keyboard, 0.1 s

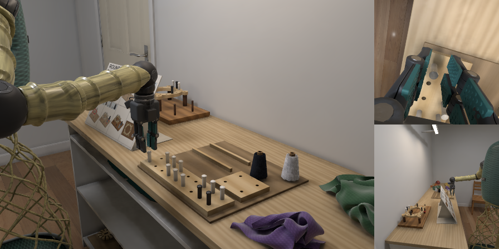R -139 439 1082, -1 100 1, 83 0 56, 26. Base. Camera 521, 0 33 95, 100 1 0

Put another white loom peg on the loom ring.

> f4
